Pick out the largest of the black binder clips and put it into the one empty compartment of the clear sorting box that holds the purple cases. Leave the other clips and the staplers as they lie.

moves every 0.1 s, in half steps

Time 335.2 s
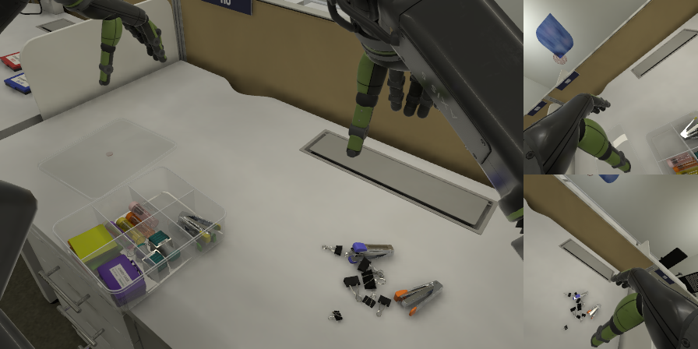C540 R533567353500600501563500578096t515488623i521606624m504606625r487607622l472604602e549551270 L445580418501600500437501422096t515512623i521394624m504394625r487393622l472396602e371579385

R501498496 L501498498
Lm500502500
Li498500500m500519499r500511501l500502501
R499498497 L499496496i496500500m500544485r500542494l502524507
Li495500500m501556462r502564467l506554496
Lm502542456r503552448l507562468
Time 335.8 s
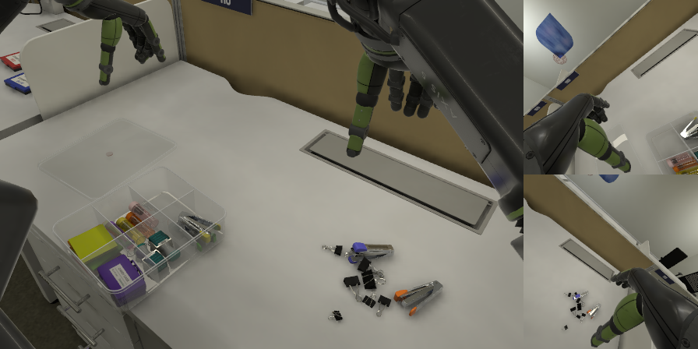C540 R533567353500600501563500578096t515488623i521606624m504606625r487607622l472604602e549551270 L445580418501600500437500422081t515512623i517394624m504438610r488436615l474422609e371579385

Li498500500m502519468r502525453l504539454
Lr501504475l502512462
Lm501501493
Lt500499500i500501500m500500495r500499497
R507498492 L511502491t500488501i500511501l500500498
